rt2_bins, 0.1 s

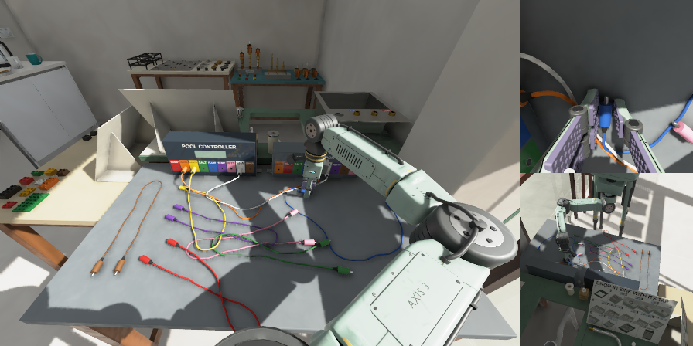R 754 -157 18, 1 0 -100, -97 25 -1, 19. Base. Camera 241 2 515, 77 2 -63, 2 -100 0

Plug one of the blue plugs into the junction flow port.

0 128 128 128 128 128 128 205 128 128 128
